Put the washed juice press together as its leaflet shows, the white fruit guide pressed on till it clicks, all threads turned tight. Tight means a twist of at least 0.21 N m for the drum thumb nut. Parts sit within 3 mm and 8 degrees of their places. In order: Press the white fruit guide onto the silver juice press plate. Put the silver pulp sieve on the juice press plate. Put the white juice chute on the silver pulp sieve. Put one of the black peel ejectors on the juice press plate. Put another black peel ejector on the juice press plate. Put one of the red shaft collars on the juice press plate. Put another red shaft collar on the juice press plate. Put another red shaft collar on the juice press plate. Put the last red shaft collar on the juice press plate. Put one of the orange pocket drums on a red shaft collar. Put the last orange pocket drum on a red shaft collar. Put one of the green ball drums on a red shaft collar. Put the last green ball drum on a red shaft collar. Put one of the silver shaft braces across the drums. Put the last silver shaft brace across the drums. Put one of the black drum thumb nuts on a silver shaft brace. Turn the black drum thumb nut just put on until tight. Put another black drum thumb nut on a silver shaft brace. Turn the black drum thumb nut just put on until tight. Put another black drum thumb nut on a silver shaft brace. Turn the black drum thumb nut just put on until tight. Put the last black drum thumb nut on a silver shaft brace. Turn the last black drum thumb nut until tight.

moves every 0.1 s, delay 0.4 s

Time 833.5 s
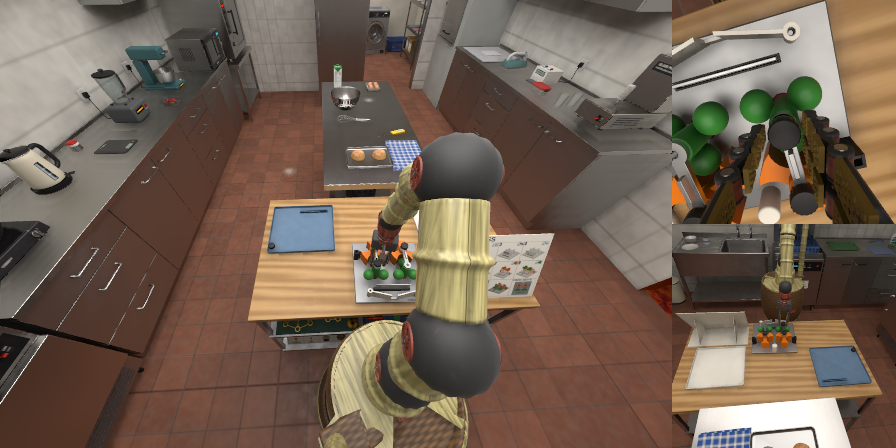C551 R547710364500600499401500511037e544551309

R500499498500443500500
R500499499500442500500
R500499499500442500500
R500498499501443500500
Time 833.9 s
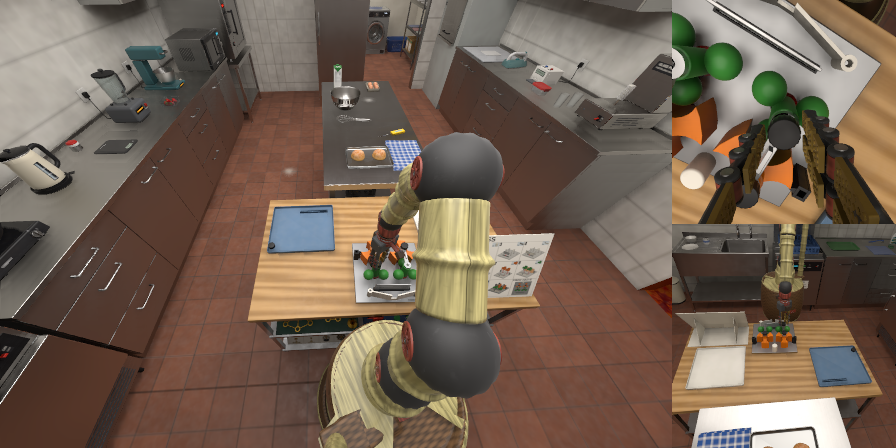C551 R547710364499600499422499437037e544551308

R500498499501443500500
R500498499500443500500
R500499499500443499500
R500499499500443500500
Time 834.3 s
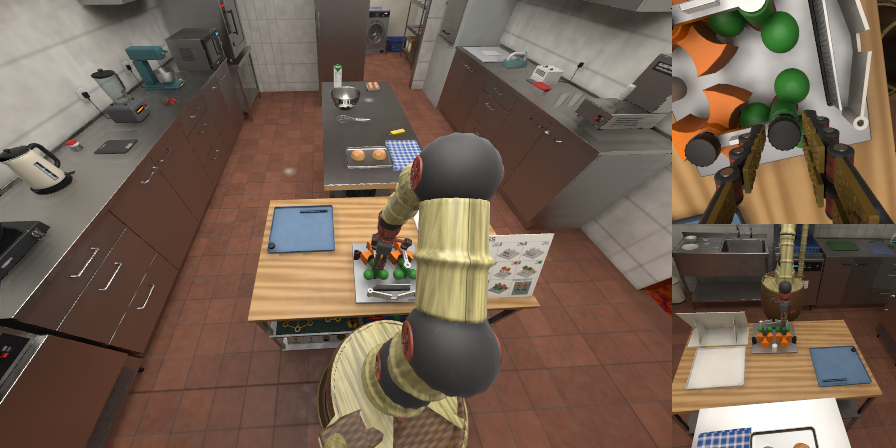C551 R547710364499600499491499400037e544552309

R499499498500455500500
R500498499500476500500
hold
R500498499
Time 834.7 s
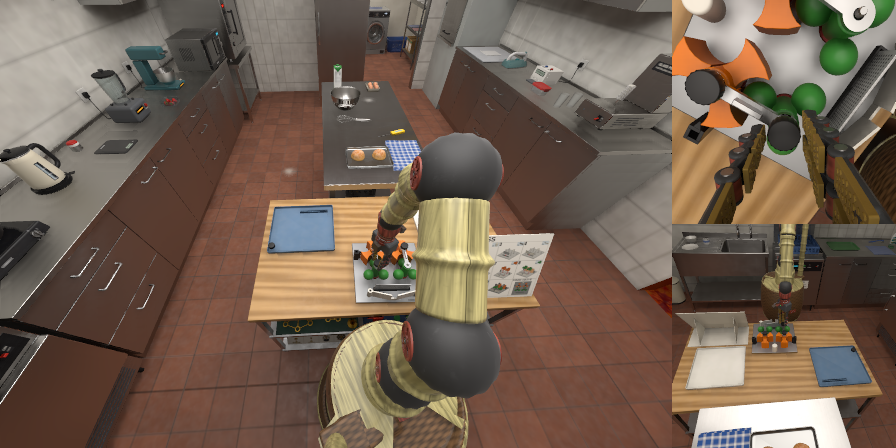C551 R547710364500600499565499424037e544552309

hold
hold
hold
R500499499501500500463
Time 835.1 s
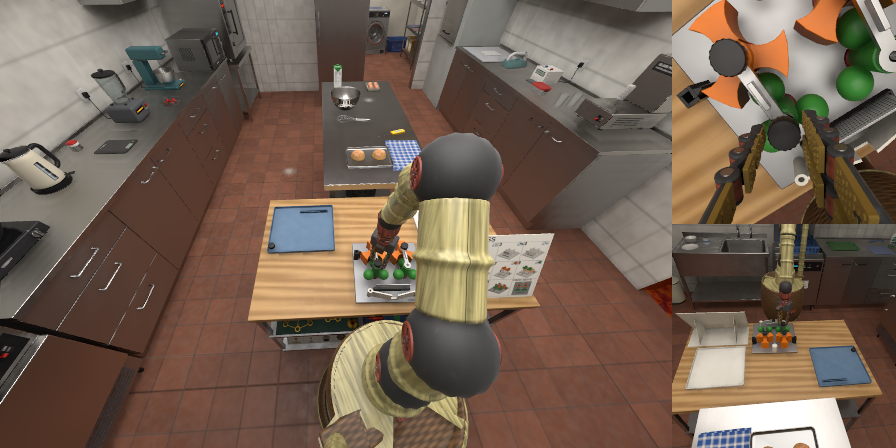C551 R547710364500600499585499448037e544552309

hold
hold
hold
hold
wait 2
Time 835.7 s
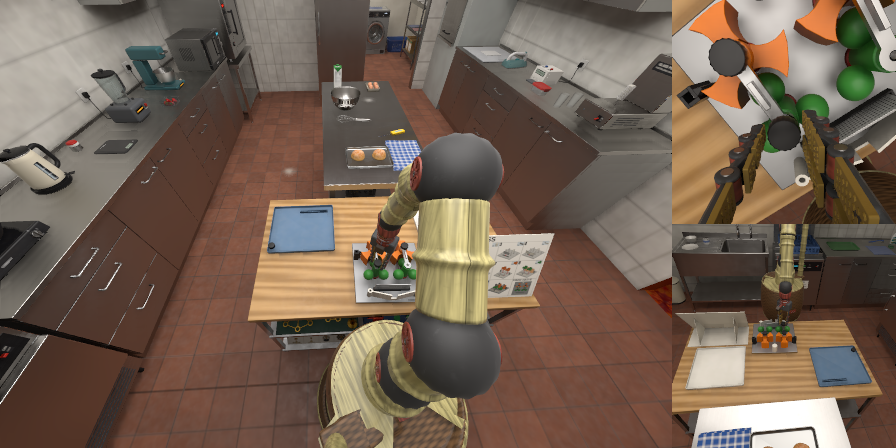C551 R547710364500600500585500448037e544552308

hold
hold
hold
R500498499500512500500
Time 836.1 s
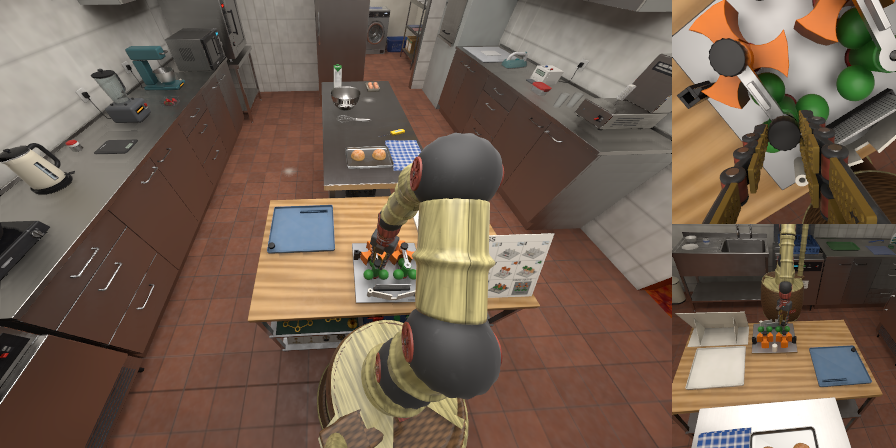C551 R547710364500600500585500448030e544552308

R500498499500533500500
R500498499500550500500
R500498499500556500500
R500498499500557501500
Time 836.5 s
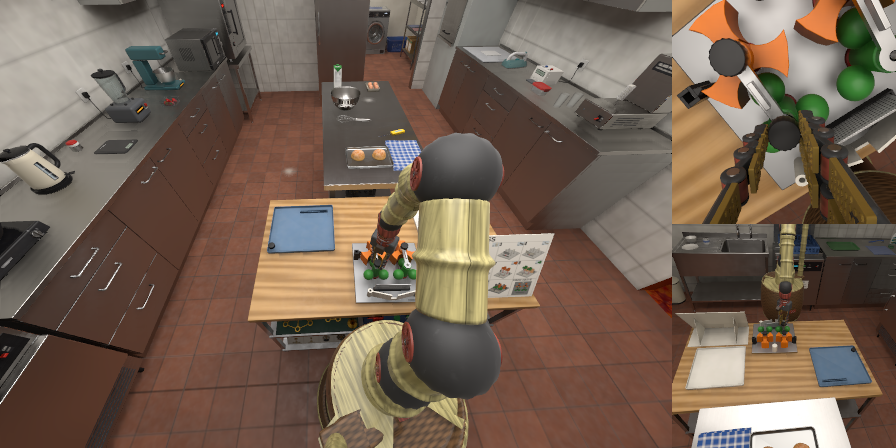C551 R547710364500600500585500447030e544552308

R500498499500557501500
R500498499500557500500
R500498499500557500500
R500498499500558500500
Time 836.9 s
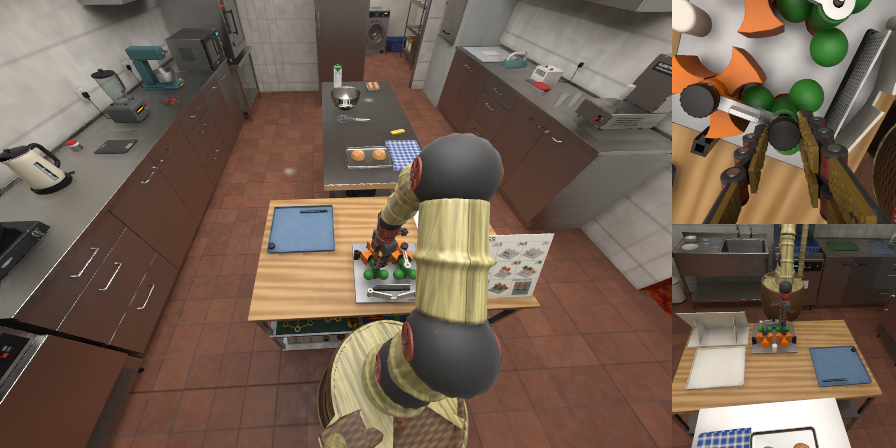C551 R547710364500600499533499406030e544552308

R500498499500558500500
R500498499500557500500
R500498499500557501500
R500498499500557500500
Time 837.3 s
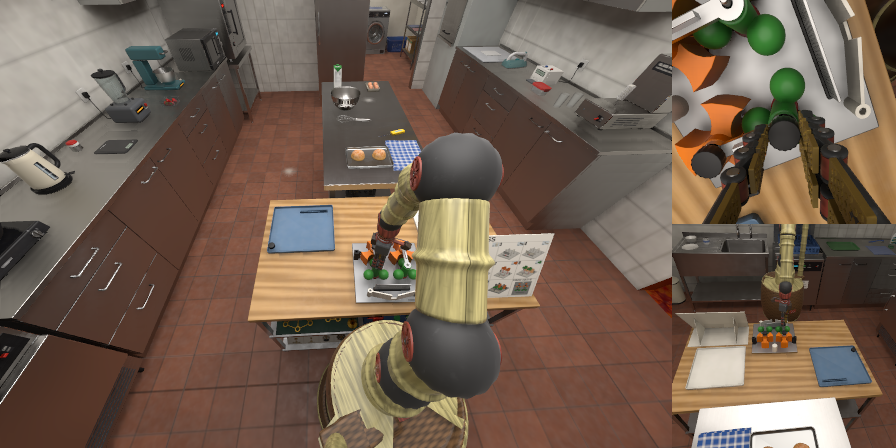C551 R548710364500600499456499410030e544552309

R500498499500557500500
R500498499500557500500
R500498499501558500500
R500498499501558500500
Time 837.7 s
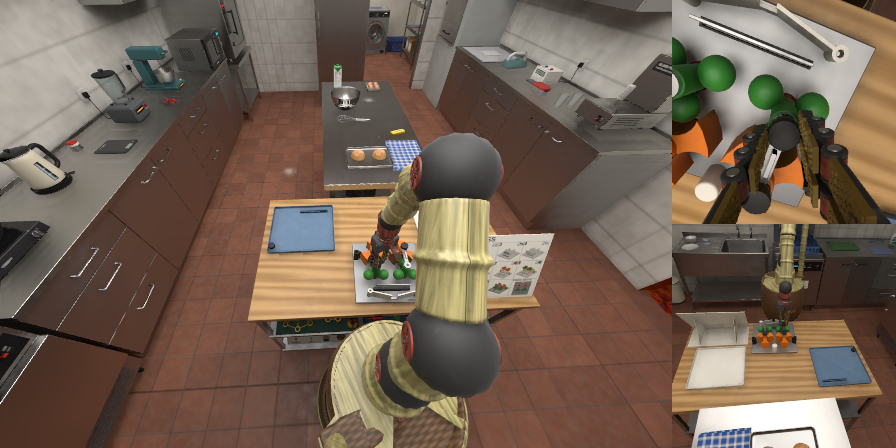C551 R547710364500600499405500469030e544552309

R500499499501557500500
R500499499500557500500
R500499499500557500500
R500499499500558500500
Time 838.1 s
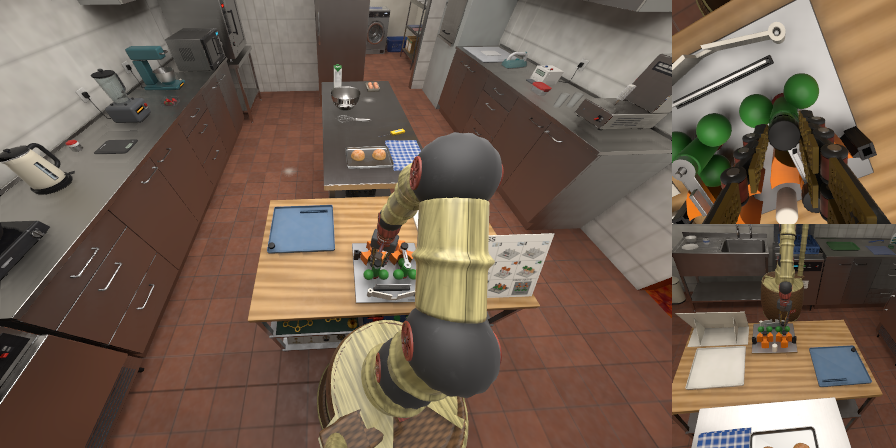C551 R547710364500600499411500546030e544552309

R500499499500557500500
R500499499500557500500
R500499499500557500500
R500499499500558500500
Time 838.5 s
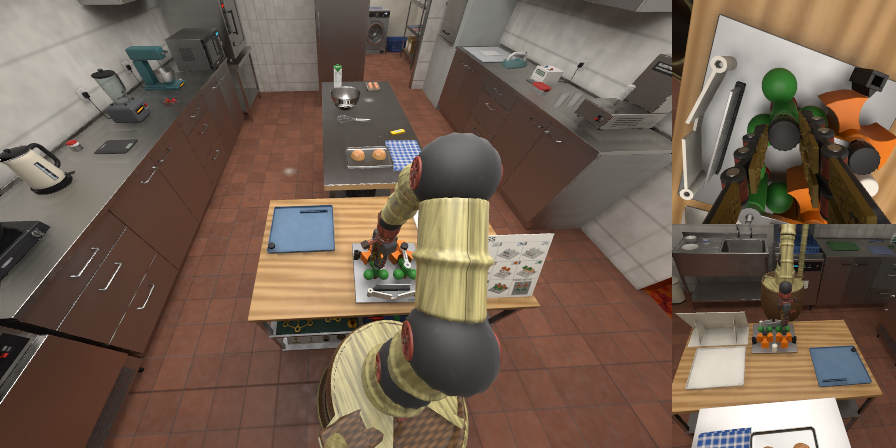C551 R547710364500600499471501596030e544552309

R500499499500558500500
R500499499500557500500
R500499499500557500500
R500499499500545500500
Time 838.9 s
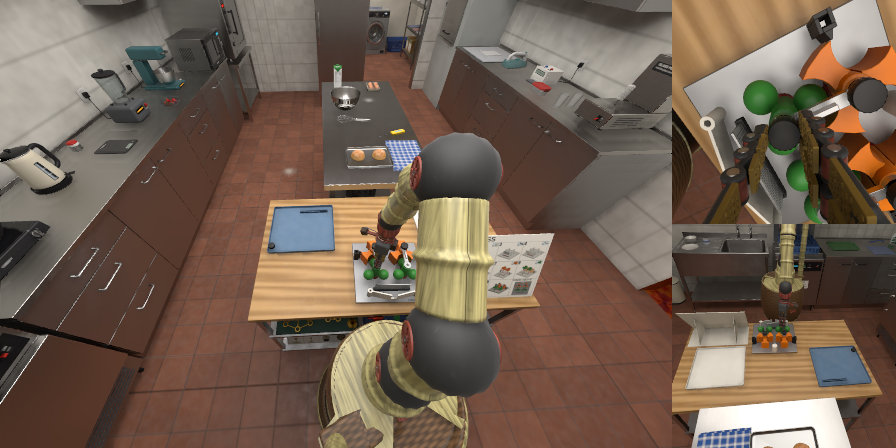C551 R547710364500600499548501588030e544552309

R500499499500524500500
hold
R500499499500501500500
hold
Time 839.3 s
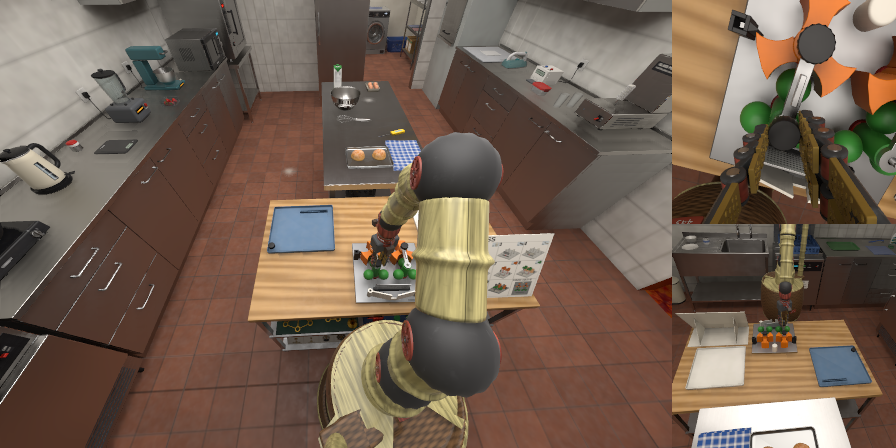C551 R547710364500600499596501528030e544552309

hold
R500499499500500500510
R500498499500500500507
hold
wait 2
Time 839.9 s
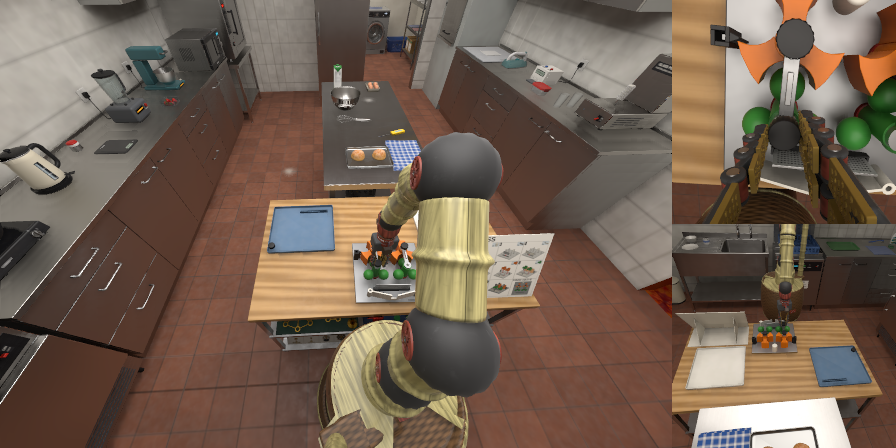C551 R547710364500600499599500516030e544552309

hold
R500499498500496500500
R500499498500478500500
R500499499500458500500
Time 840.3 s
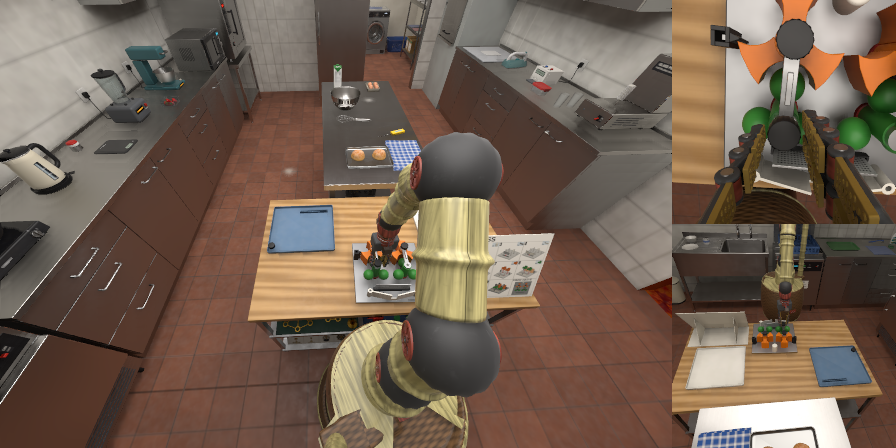C551 R547710364500600499599500516037e544552309

R500498499501446500500
R500498499501443500500
R500498498500442500500
R500498499500442500500
R500498500500443500500
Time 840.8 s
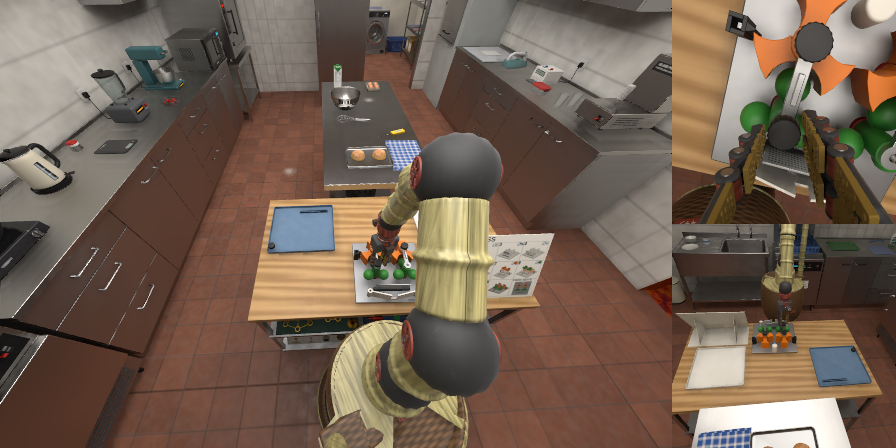C551 R547710364500600499590501543037e544552309

R500498499500443500500
R500498499500443500500
R500498498500443500500
R500498499500443500500
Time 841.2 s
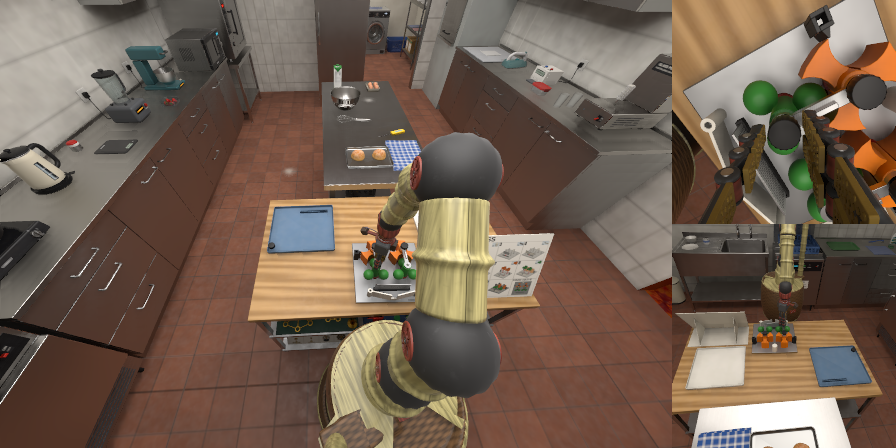C551 R547710364500600499532501595037e544552309

R500499499500443500500
R500499499500443500500
R500499499500443500500
R500498499500442500500
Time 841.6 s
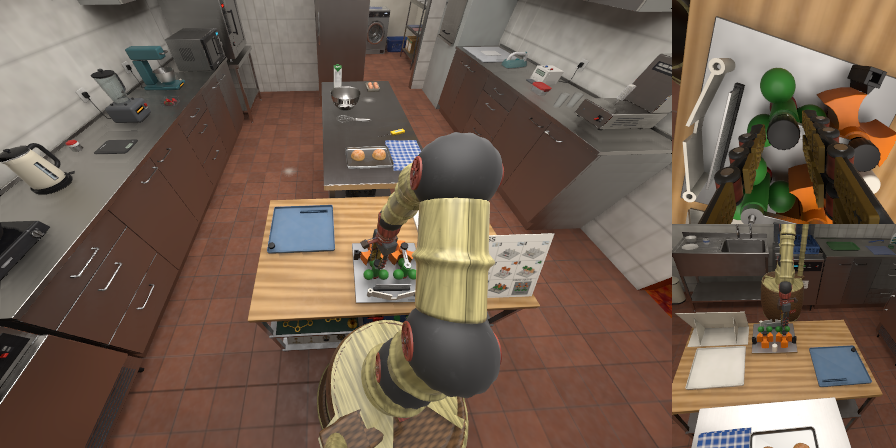C551 R547710364500600499455501589037e544551309

R500498499500442500500
R500498498501443500500
R500499498501443500500
R500499499500443500500
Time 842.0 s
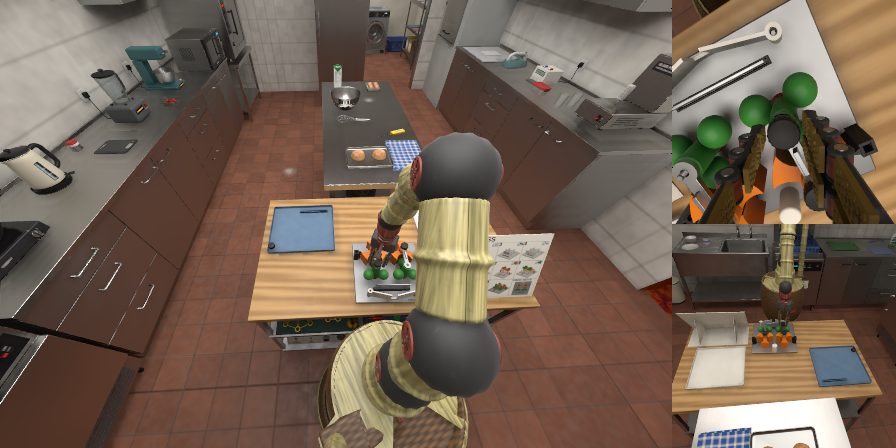C551 R547710364500600499405500531037e544552309

R500499499500443500500
R500498500500443500500
R500498499500443500500
R500498499500443500500
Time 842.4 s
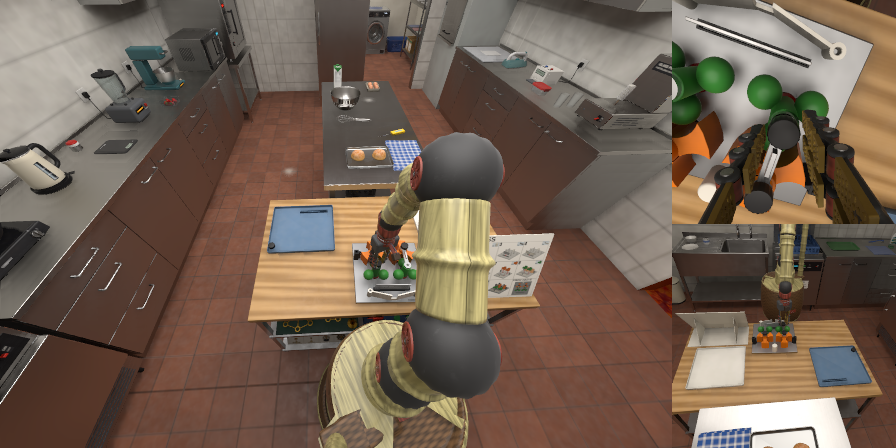C551 R547710364500600500412499453037e544551308

R500499498501443500500
R500499498501443500500
R500498499500442500500
R500498499500442500500
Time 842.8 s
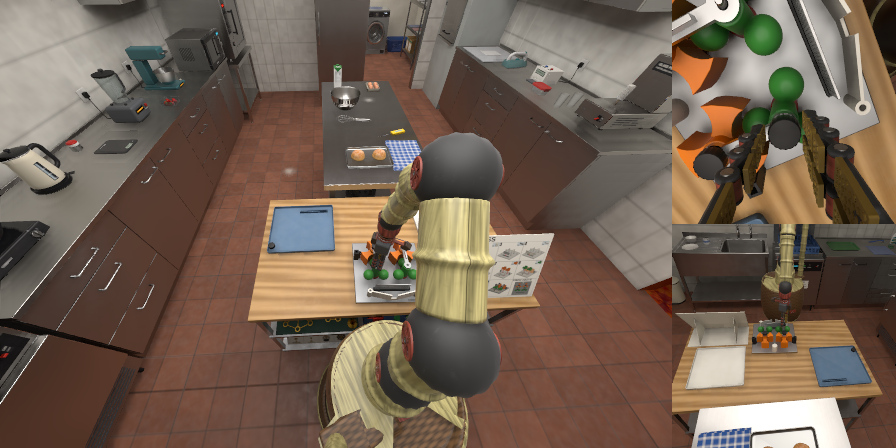C551 R547710364500600499471499404037e544552309

R500499499500446500500
R500499498501465500500
hold
R500498499500498500500
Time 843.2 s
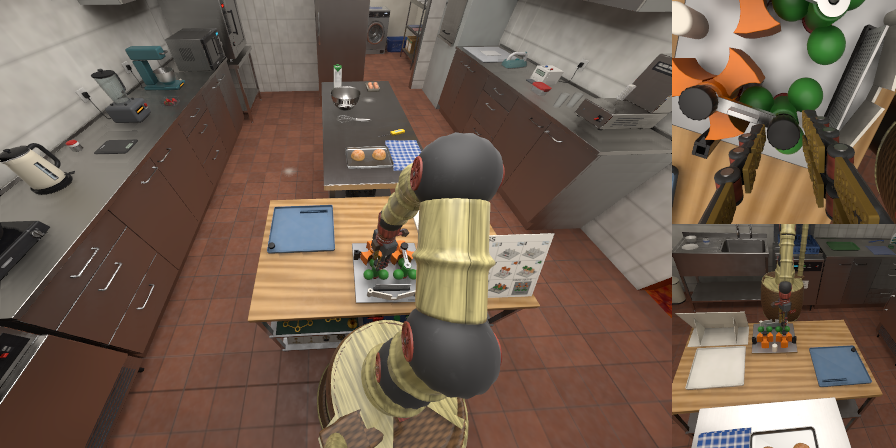C551 R547710364500600499549499413037e544552309

hold
hold
R500499499500500500463
hold
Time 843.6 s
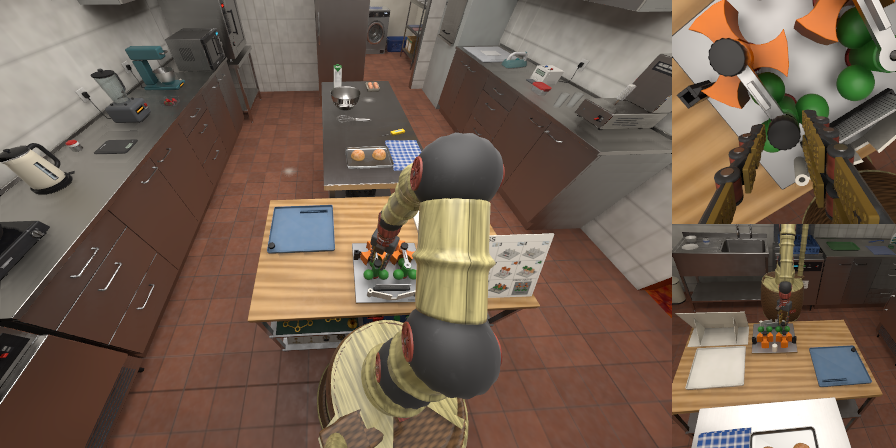C551 R547710364500600500585500448037e544551308

hold
hold
hold
hold
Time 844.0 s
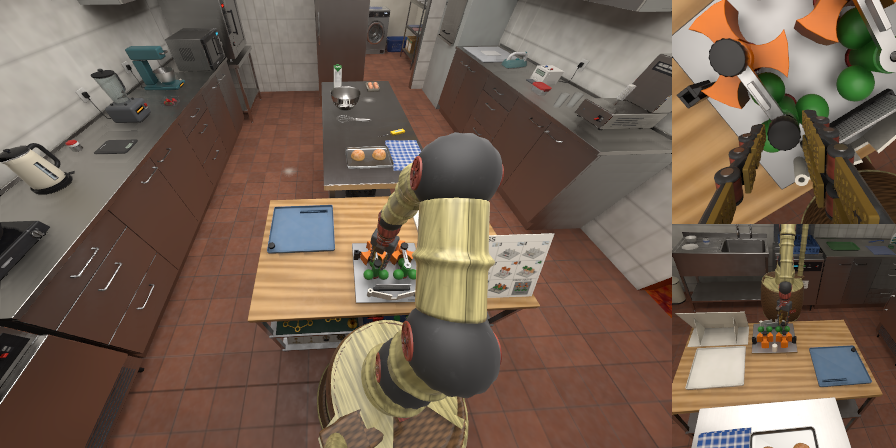C551 R547710364500600499585500448037e544552309

hold
hold
hold
hold
R500498498500512500500
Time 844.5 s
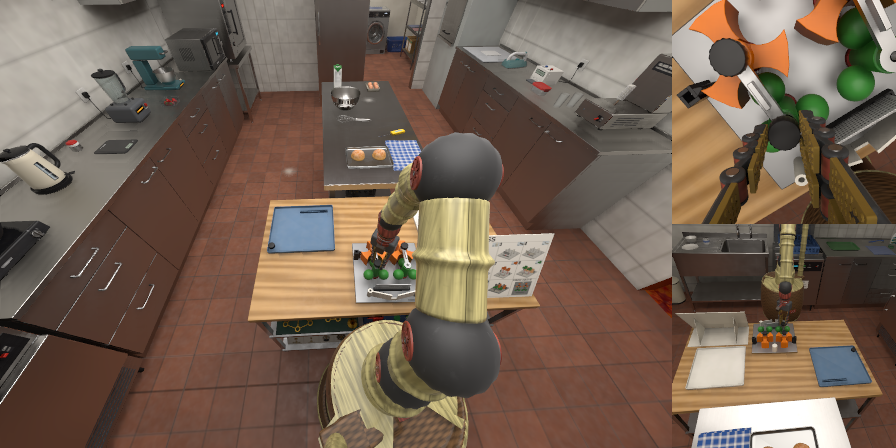C551 R547710364500600499585500448031e544552309

R500498498500533500500
R500498498500550500500
R500498498500557500500
R500498499500558500500
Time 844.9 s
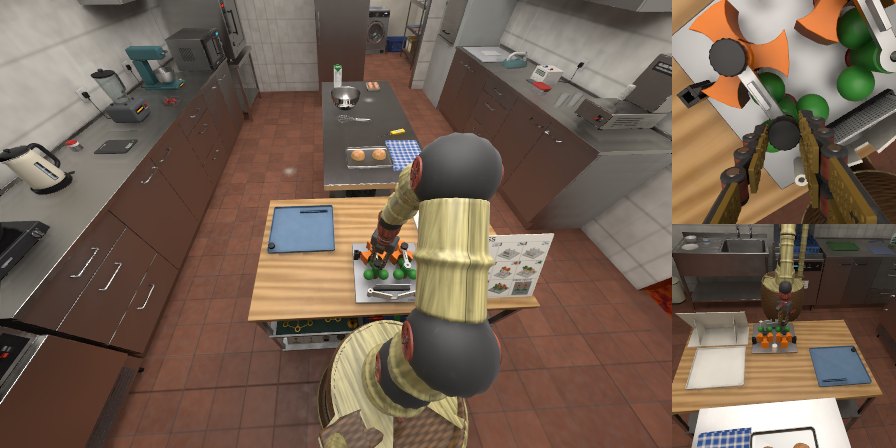C551 R547710364500600499585500448030e544552309

R500498499500557500500
R500498499500557500500
R500498499500557500500
R499498499500557500500
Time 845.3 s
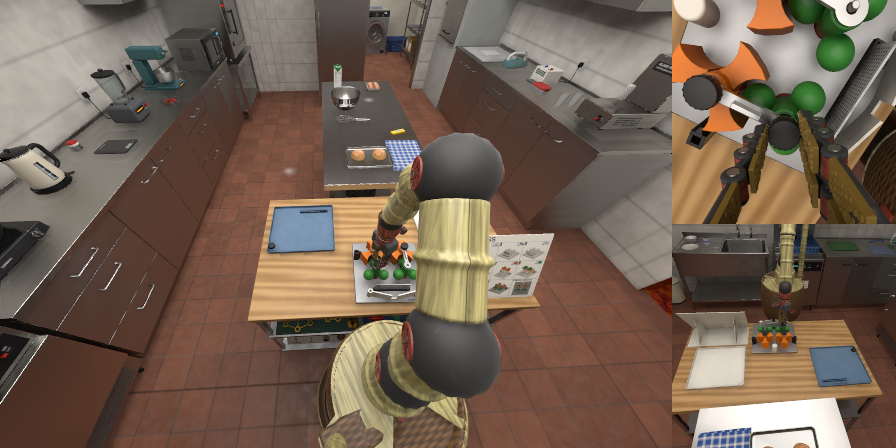C551 R547710364500600499543500410030e544552308

R499498499500557500500
R500498499500558500500
R500498499500558500500
R500498499500557500500
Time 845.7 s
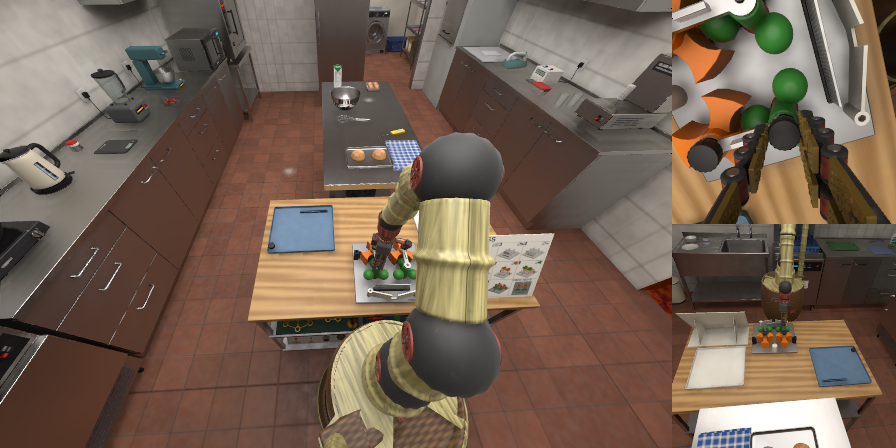C551 R548710364500600499465499406030e544552309

R500498499500557500500
R500498499500557500500
R500498499500557500500
R500498499500557500500
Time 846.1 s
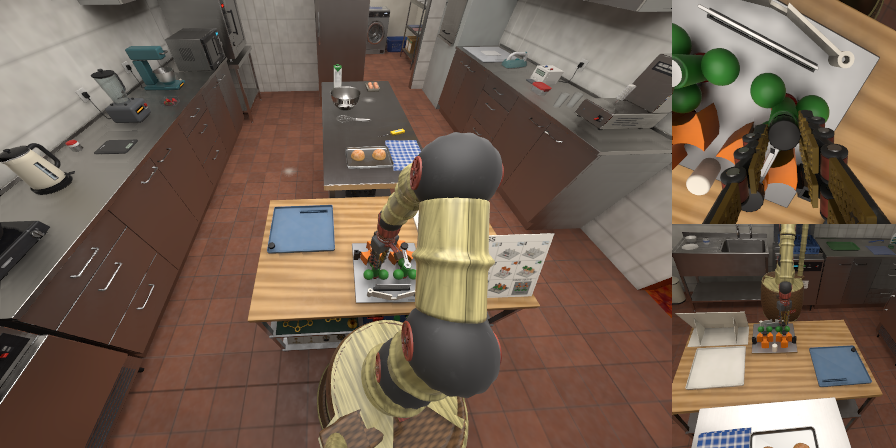C551 R547710364500600499408500460030e544552309

R500498500500558500500
R500498499500558500500
R500498499500557500500
R500498499500557500500
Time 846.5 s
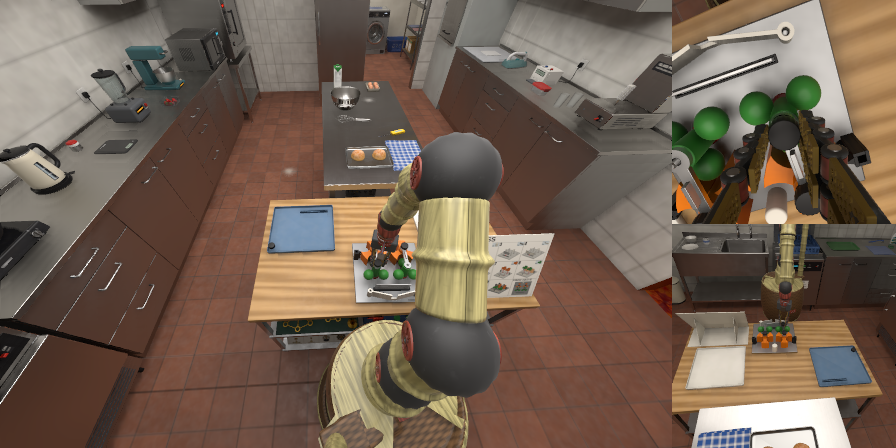C551 R547710364500600499407500537030e544552309

R500498499500557500500
R500498499500557500500
R501498499500557500500
R501498499500558500500
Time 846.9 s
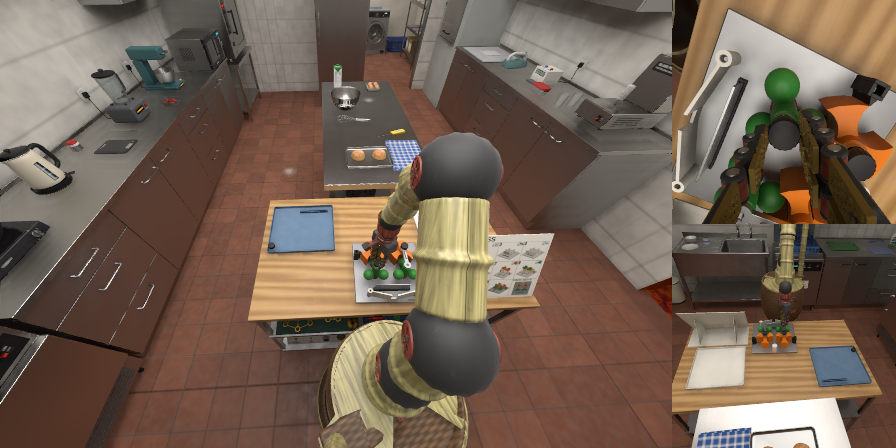C551 R547710364500600499461501592030e544552309

R501498499500558500500
R500498499500557500500
R500498499500557500500
R500498499500545500500
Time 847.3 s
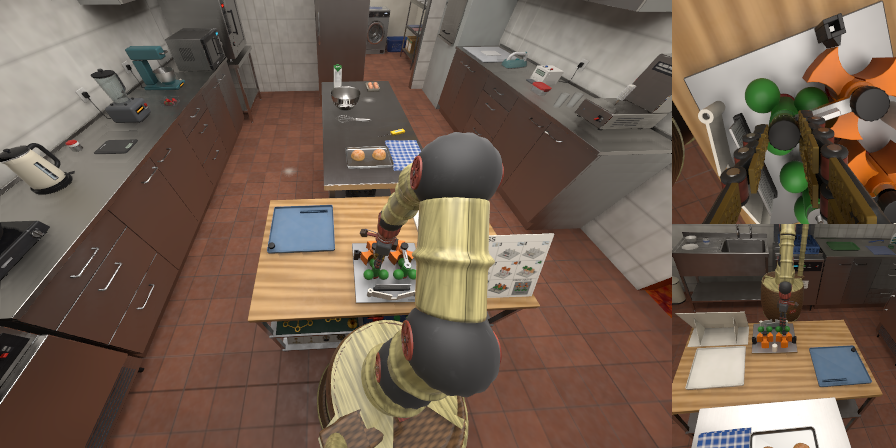C551 R547710364499600499539501592030e544552309

R500498499500524500500
hold
R500498499500501500500
hold
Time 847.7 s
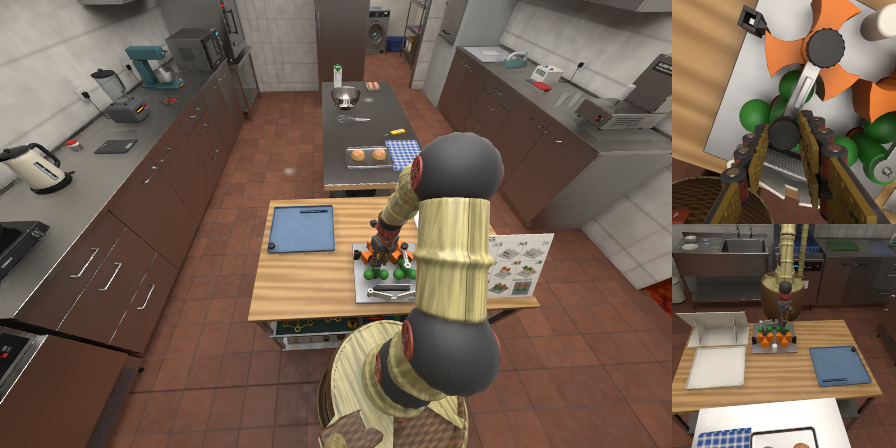C551 R547710364500600500593501537030e544551309

hold
hold
hold
hold
R500498498
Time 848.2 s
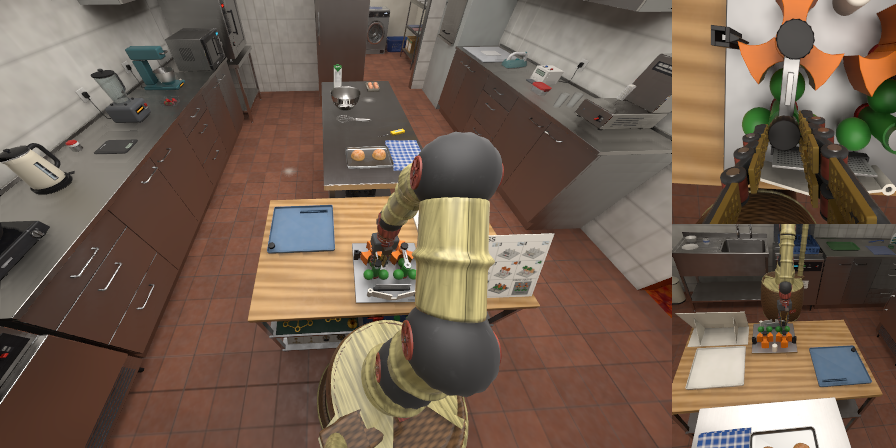C551 R547710364500600500599500516030e544551309

hold
hold
R500498498500500500510
R500498498500500500507
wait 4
R500498500500488500500
R500498499500467500500
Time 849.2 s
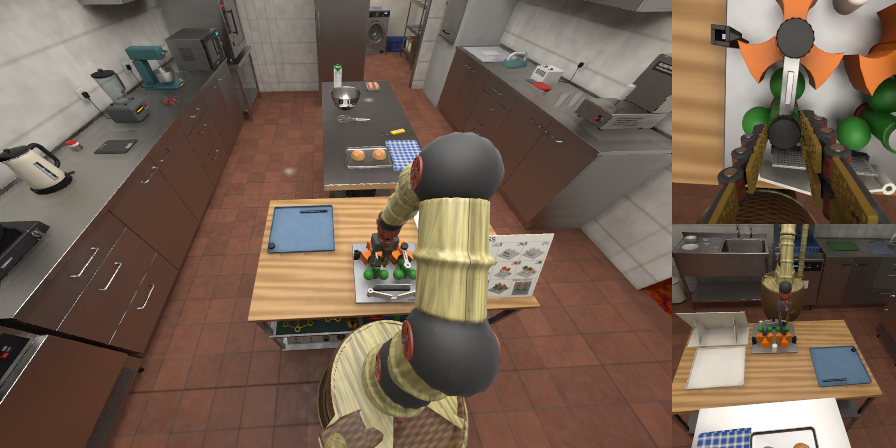C551 R547710363500600500599500516037e544551309

R500498499500450500500
R500498498500444500500
R500498499500443500500
R500498499500443500500
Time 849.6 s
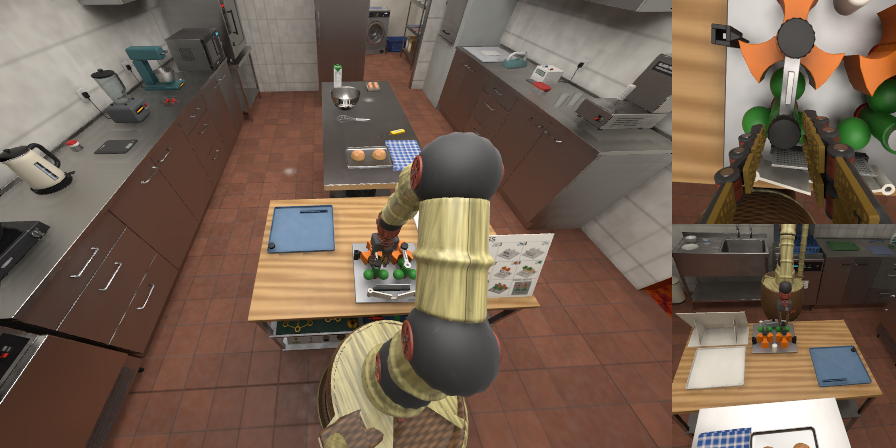C551 R547710364500600500598501521037e544551309

R500498499500443500500
R500498499500443500500
R500498499500442500500
R500498499500442500500
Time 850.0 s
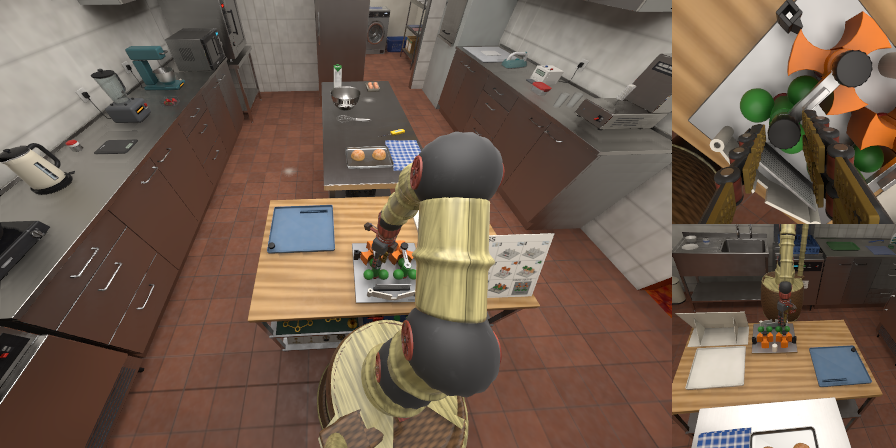C551 R547710364500600499559501581037e544551309

R500498498500443500500
R500498498500443500500
R500499499500443500500
R500499499500443500500
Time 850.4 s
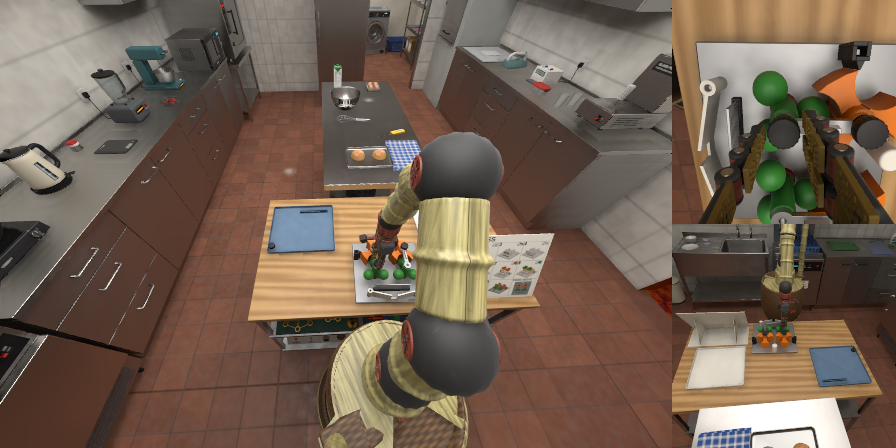C551 R547710364500600499483501599037e544551309

R500499499500443500500
R500498499500443500500
R500498499500443500500
R500498499500443500500
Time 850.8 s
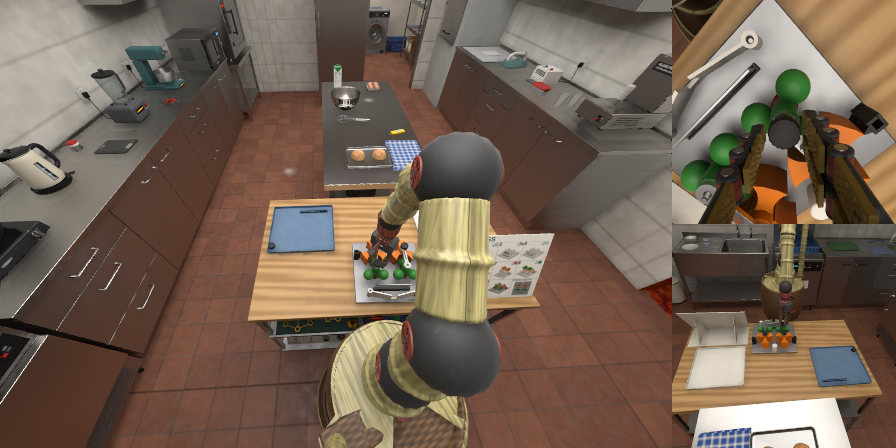C551 R547709364500600499418501557037e544551309

R500499499500443500500
R500499499500443500500
R500499499500443500500
R500498499500442500500
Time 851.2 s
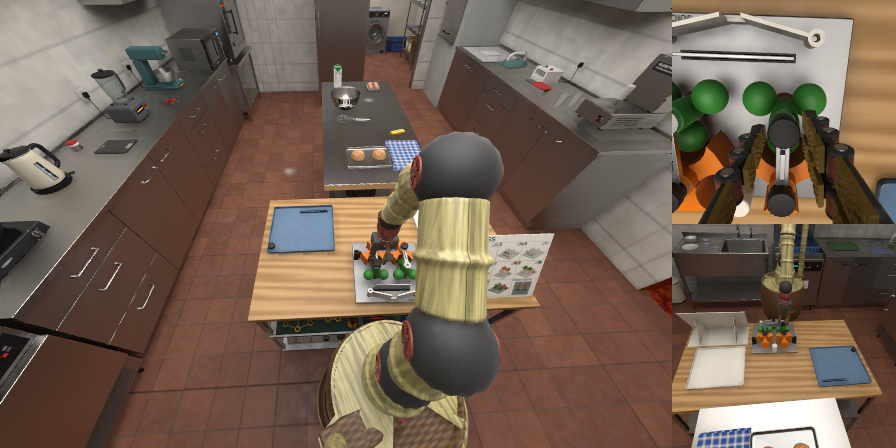C551 R547709364500600499402500481037e544551309

R500498499500442501500
R500498499500443501500
R500499499501443500500
R500499499501443500500
